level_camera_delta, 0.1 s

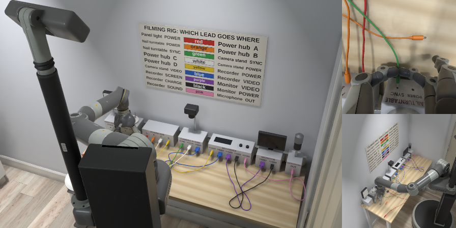R -312 1272 1530, 1 100 -3, -95 2 31, 0, tips 0 -13 158, 30 94 177, 0 8 161, -30 107 171. Base. Camera 1312, -3 59 81, 100 6 0

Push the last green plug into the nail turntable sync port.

R501502504500500500500t500505497i500500500m500492495r500500499 B500500500
